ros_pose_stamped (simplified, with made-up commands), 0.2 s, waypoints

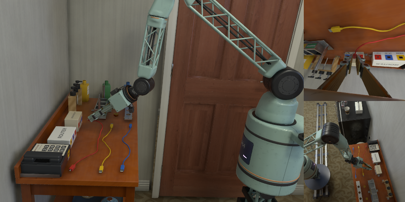R 900 -172 79, 73 -26 -63, 32 95 -2, 14. Camera 716 1161 652, -8 -94 -33, -100 6 8
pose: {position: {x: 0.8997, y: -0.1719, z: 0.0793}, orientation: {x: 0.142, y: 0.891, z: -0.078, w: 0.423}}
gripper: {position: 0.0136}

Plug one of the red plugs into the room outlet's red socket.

pose: {position: {x: 0.9062, y: -0.1679, z: 0.0671}, orientation: {x: 0.055, y: 0.900, z: -0.027, w: 0.432}}
gripper: {position: 0.0000}
